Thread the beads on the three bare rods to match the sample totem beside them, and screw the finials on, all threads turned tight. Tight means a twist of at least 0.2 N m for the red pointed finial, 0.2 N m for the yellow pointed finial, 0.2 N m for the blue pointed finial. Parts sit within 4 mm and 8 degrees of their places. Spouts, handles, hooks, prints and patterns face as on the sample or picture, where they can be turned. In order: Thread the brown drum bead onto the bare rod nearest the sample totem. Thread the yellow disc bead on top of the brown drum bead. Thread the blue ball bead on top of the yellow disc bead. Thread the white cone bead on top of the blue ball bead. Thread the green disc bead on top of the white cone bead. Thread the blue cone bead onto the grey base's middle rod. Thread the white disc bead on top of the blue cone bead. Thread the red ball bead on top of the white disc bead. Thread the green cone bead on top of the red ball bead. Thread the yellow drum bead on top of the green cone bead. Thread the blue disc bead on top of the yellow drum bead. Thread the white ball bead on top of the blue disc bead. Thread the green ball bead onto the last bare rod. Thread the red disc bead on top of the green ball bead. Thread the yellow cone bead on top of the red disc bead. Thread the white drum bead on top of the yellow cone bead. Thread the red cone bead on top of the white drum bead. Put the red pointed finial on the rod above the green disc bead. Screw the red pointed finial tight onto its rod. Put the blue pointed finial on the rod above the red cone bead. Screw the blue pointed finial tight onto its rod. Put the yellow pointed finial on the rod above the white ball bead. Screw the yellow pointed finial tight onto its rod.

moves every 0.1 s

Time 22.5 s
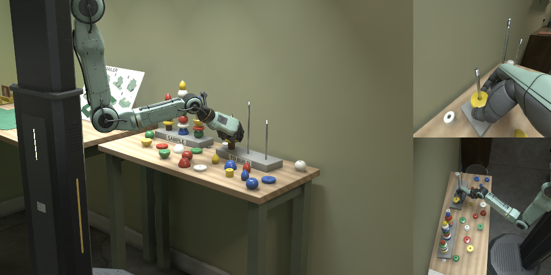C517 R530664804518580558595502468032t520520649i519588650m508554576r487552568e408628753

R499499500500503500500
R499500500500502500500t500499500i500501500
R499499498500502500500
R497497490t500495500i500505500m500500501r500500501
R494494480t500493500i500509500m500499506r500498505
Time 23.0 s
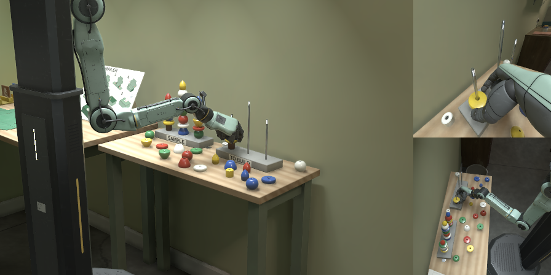C517 R529663801520580557593502464037t520517649i519592650m508554577r487552568e406628752

R493492472i500509500m500498509r500497508
R495494467m500498509r500497508
R500497459499500501500m500500507r500499506
R505499453497499501500t499500500r500500504
R508500450497499501500
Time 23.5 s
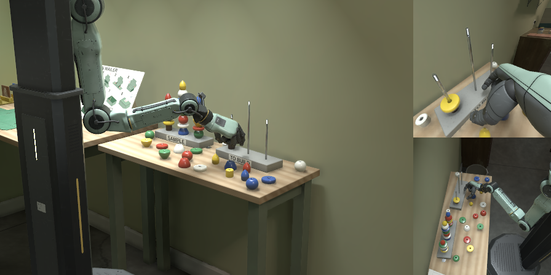C517 R529661779519581555594502465044t520512649i519599650m508553588r487548579e402628750

R509501449496499501500m500500501
R509502450496499501500r500500501
R510502450496499501500
R510502450495499501500
R510503449495500501500
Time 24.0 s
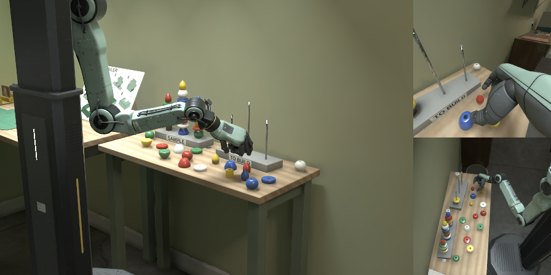C517 R534662751516585550594501467044t519512649i519599650m508553589r487549580e410628747

R510504449495500501500
R510503450496499501500
R511503450496499501500
R511504451496499501500
R511505451496499501500
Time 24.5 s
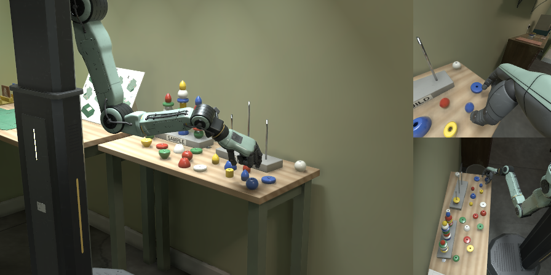C517 R539665722514588545595501469044t519512649i519599650m508553589r487549580e422625739

R510506453496500500500
R508507462497500500500
R505507473
R503504486
hold
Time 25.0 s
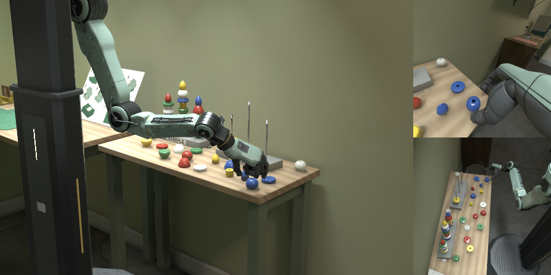C517 R542668707513590542595500470044t519512649i519599650m508553589r487549580e430622731

hold
hold
R501506503t500502500i500498500
R502513506t500505500i500495500
R502518508
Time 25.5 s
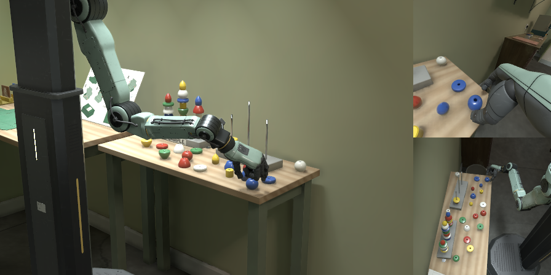C517 R543672709513590542595500470040t519515649i519596650m508553589r487549580e430622732

R502518508t500504500i500495500
R501515507t500504500i500495500
R501510505t500504500i500495500
R501506502t500504500i500494500
R500503501t500504500i500494500
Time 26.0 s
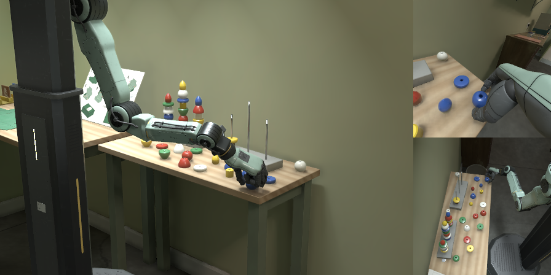C517 R544678711513590542595500470030t519521649i519588650m508553589r487549580e430622733

Rt501504500i501494500
R500500500t501504500i501494500
Rt501505500i501494500
Rt500503499i500496499
R500498501t500510498i501490498m500500498r500500497
R499489503t501517497i502484496m500500496r500500496
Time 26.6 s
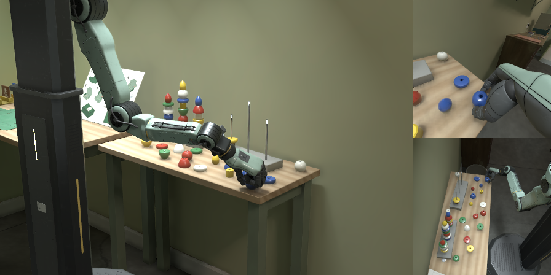C517 R544678712513590542595500469025t519524649i520583650m508553589r487549579e430622733

R497478508t501519496i502483495
R494471520t502520496i503482495m500500496r500500497
R492467532m500500496r500500497
R491468538m500500496r500500497
R490472541m500500496r500500497
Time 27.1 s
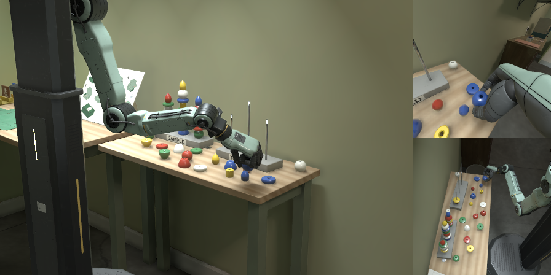C517 R541663724514590541595499469023t519525649i520582650m508553582r487549573e424625739

R489476543m500500496r500501497
R490477544
R490478545m500501497r500501497
R489479546
R489480546
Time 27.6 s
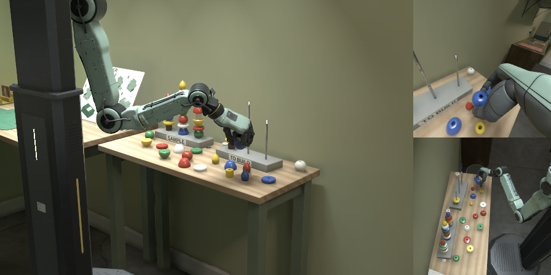C517 R535650749514590541595499469024t519525649i520582650m508554577r487550569e416627746

R490481545m500500499r499502499
R491481546
R491481546
R491481546
R491480546
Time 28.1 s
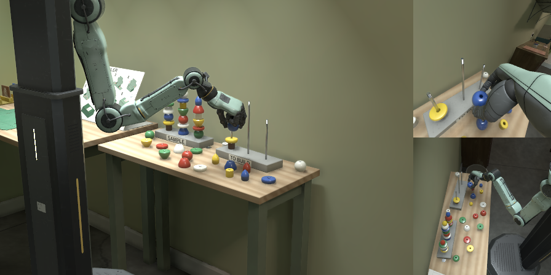C517 R530640774514590541595500469024t519525649i520582650m508554576r486552568e414627751

R493479546
R495479544
R498481535
R500485524
R500491511
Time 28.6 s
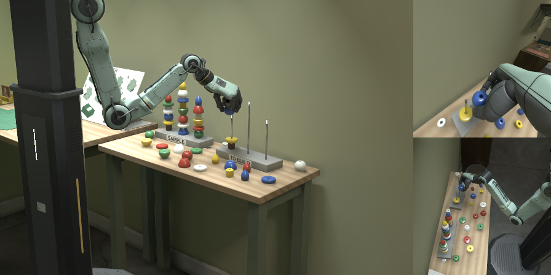C517 R527630795514590541595500469024t519525649i520582650m508554576r486552568e420626756

R500496503
hold
hold
R503501506500500501500t503520496i502482496r500500499
R505501514
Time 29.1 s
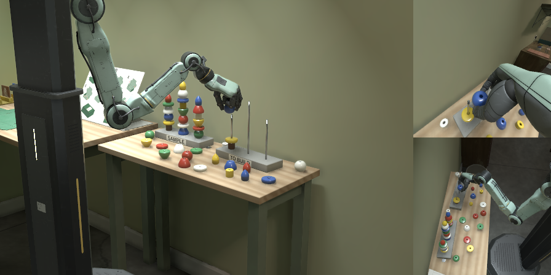C517 R528629797513590542595500469024t519525649i520582650m508554576r486552568e421626757

R506501518499500501500
R506502517499500502500
R504504512
R502504506
R500505502
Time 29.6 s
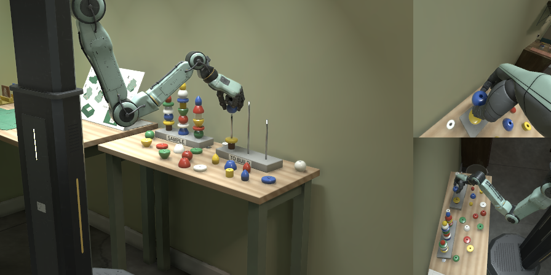C517 R530631804511591541595502469024t520525649i520583650m508554576r486552567e425625760

R499506501
R499507500
R500509500
R500517500
R500526500
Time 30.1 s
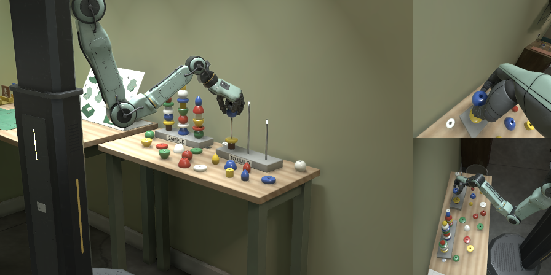C517 R530637804511591541595502469024t520525649i520583650m508554576r486552567e422625759

R500536500
R500543500
R499539500
R499529500
R500515500
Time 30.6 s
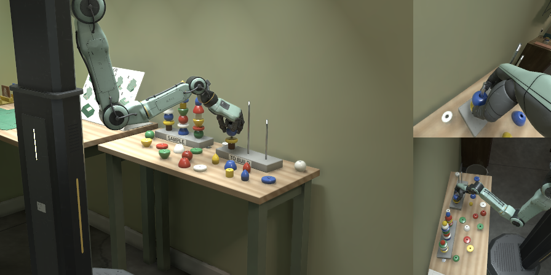C517 R530657804511591541595502469024t520525649i520583650m508554576r486552567e416627756

hold
hold
R499499500
hold
R500500500t501510498i501491498
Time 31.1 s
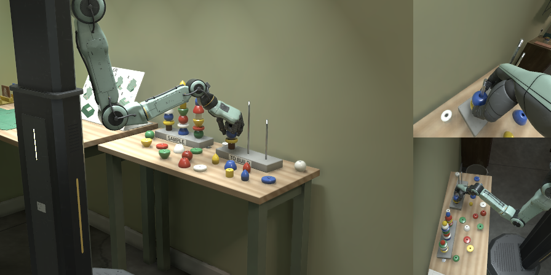C517 R530658804511591541595502469024t520525649i520583650m508554576r486552567e415627756

R500500500500501500500t500499500i500499500
R500499500500503500500i500501500
R500500500500503500500
R500500500500502500500t501500500i500501500
R500500500500502500500t500499500i500501500
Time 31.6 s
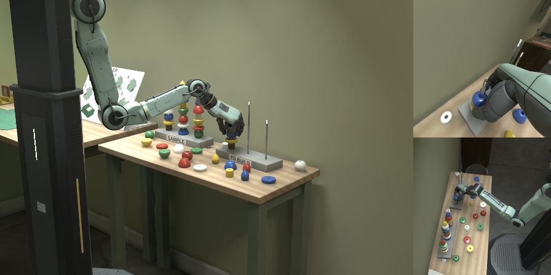C517 R530658804513591541594502466027t520523649i520585650m508554576r486552567e415627757

R498498494500502500500t500495500i499505500m500500501r500500501
R494495484t500492500i500509500m500499506r500498506
R490493478t500491500i500511500m500500507r500499506
R486493477499501500500t500491500i501511500m500500507r500499506
R478496484498503501500i500508500m499500507r501499506
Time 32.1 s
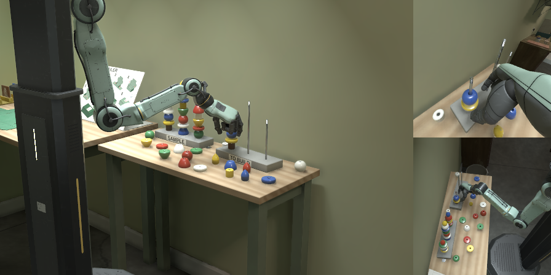C517 R526655796514591540593502463042t520513649i520597650m508553583r486550573e410628754

R465500495497504502500t500497500m499499506r501499505
R456503505496506502500r500499504
R452506513496508502500m500500502
R453508518495508502500t500501500r500499502
R455510520495508503500
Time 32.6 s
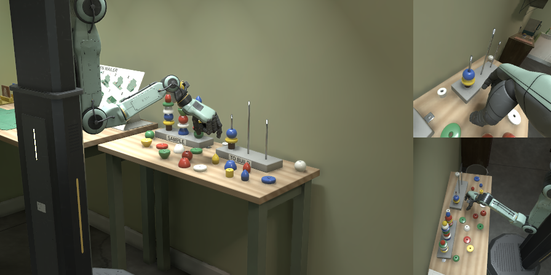C517 R503657799516594531588501452047t520510649i519601650m508552589r486549579e396628748

R456511522495509503500
R457511523495509503500
R458512524495508504500
R458513525496507504500
R461513523497506503500
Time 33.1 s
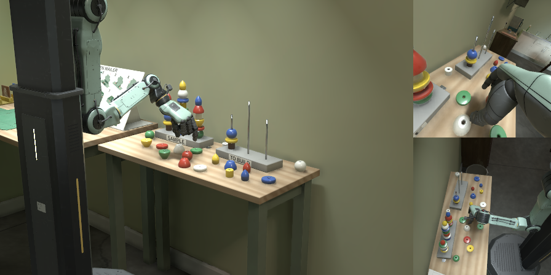C517 R480663810516597520579500438047t520511649i519601650m508553589r487548580e396628746

R470513518497503502500
R481511512499501502500
R492506506
R498502502500500501500
hold
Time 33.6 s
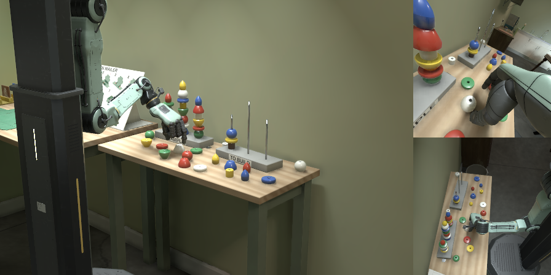C517 R471668816515597517576500435047t520511649i519601650m508553589r487548580e397628747

hold
R502508503t500502500i500499500
R504516506t500504500i500497500
R506521507t500505500
R507522508t500504500i500497500
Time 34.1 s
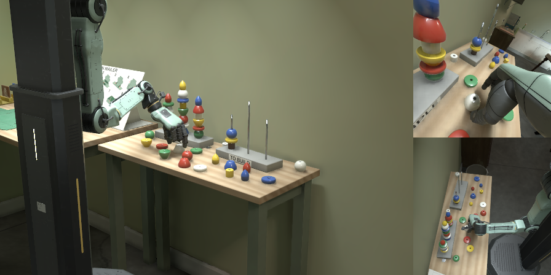C517 R472674818515597517576500435042t520514649i519599650m508553589r487548580e398629749

R505518507t500504500i500496500
R503512504t500504500i500496500
R502507502t500504500i500496500
R501503501t500504500i500495500
Rt500504500i500494500
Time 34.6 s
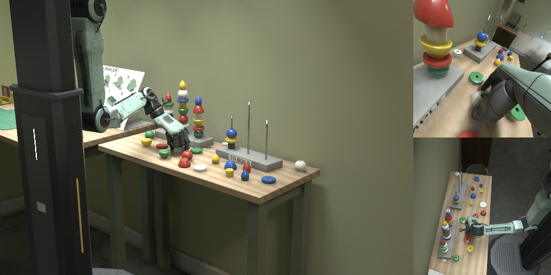C517 R474680820515597517576500435035t519519649i520593650m508553589r487548580e399628751

Ri500494500
Rt500504500i500493500
Rt500505500i500493500
Rt500505500i500493500
Rt500503499i500494499
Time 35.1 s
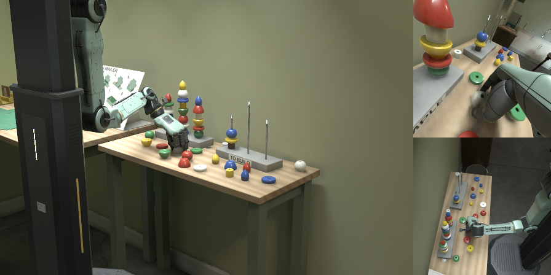C517 R474680820515597518576500435028t519522649i520586651m508553589r487548580e399629751

R500502500t501510498i502488497m500500498r500501497
Rt501518496i502481495m500500496r500500496
R500500499t502521496i503480495
R502490498t502522496m500500496r500500497
R506479496500499500500t501521496m500500496r500500497
R515468491500497500500m500500496r500500497
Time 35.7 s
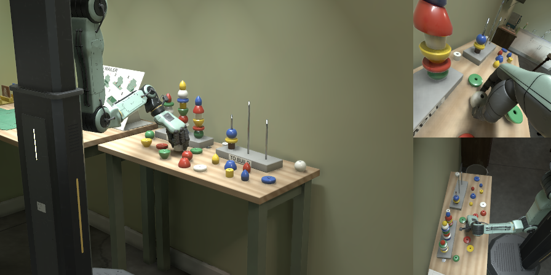C517 R475676819514597518577500436026t520523649i520584650m508553583r487549575e399629751

R523463484500496500500m500500496r500500497
R529463480500496499500m500500496r500501497
R533467479500495499500
R536470479500494499500m500501497r500501497
R536472479499494500500
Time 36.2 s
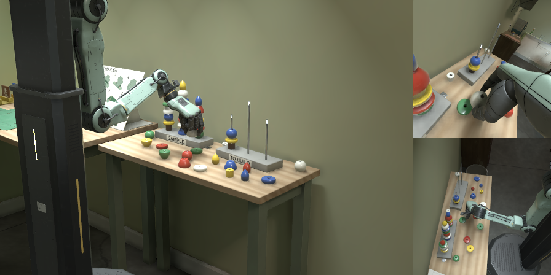C517 R492657809512597519583501444026t519523649i520584650m508553578r487550570e401628752

R537473478499495500500
R538473479500495499500m500501499r500501498
R539474480500494499500
R539473482500495499500
R539472485500496499500
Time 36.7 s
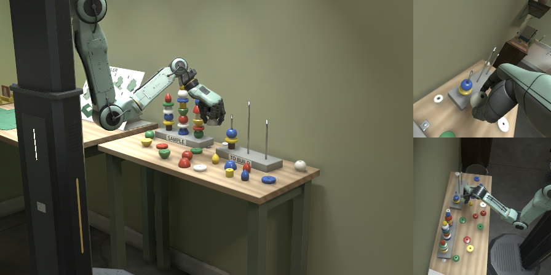C517 R513642798510597520588501453027t519523649i520584650m508555576r487551567e412627758

R538472489500496499500
R529475497499497499500
R518480504
R508488504
R502495502
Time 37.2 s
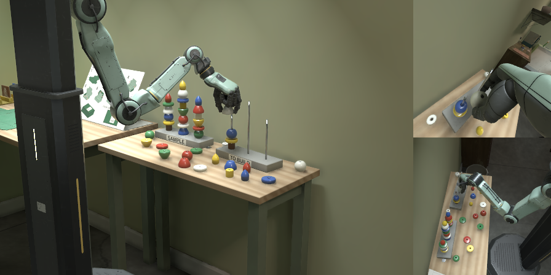C517 R526631796510597520590500457027t519523649i520584650m508555576r487551567e427624763

hold
hold
R503500507501500501500
R507501514
R509502517500500502500
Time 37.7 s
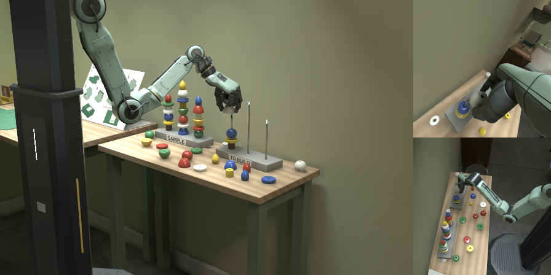C517 R528631799509597521590501457027t519523649i520584650m508555576r487551567e429623765

R508502517500500502500
R506503512500500502500
R503504506
R501505502
R500506501
